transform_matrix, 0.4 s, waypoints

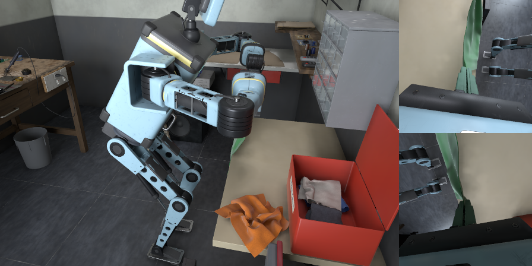R 378 -108 116, 0 1 -100, 100 0 0, 2. L 382 122 116, 1 -44 -90, -99 10 -5, 1. Base. Camera 430 -1146 672, -19 85 -49, 97 22 0
right matrix: -0.001 1.000 -0.004 0.378 1.000 0.001 0.007 -0.108 0.007 -0.004 -1.000 0.116; gripper: 0.002
left matrix: -0.110 -0.994 0.007 0.382 -0.893 0.096 -0.439 0.122 0.435 -0.054 -0.899 0.116; gripper: 0.001
base: 0.000 0.000 0.000

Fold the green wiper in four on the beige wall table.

right matrix: 0.005 0.993 0.118 0.432 1.000 -0.006 0.009 -0.107 0.010 0.118 -0.993 0.088; gripper: 0.000
left matrix: -0.132 -0.983 0.124 0.437 -0.898 0.066 -0.435 0.122 0.419 -0.169 -0.892 0.089; gripper: 0.002
